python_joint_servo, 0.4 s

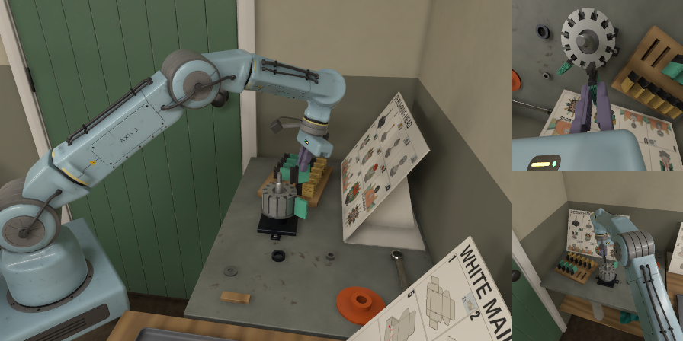R joints 14 52 3 57 -35 106 -28, 655 -123 162, -26 8 -96, 27 96 0, 8. Torso joints 481. Camera 63 -749 606, 52 71 -47, 81 -59 -1
arm.servo_j([0.237, 0.900, 0.061, 0.998, -0.606, 1.845, -0.495])
arm.gripper.move(0.008)
torso.move(0.481)

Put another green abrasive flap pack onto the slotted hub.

arm.servo_j([0.238, 0.903, 0.060, 1.013, -0.597, 1.816, -0.483])
arm.gripper.move(0.000)
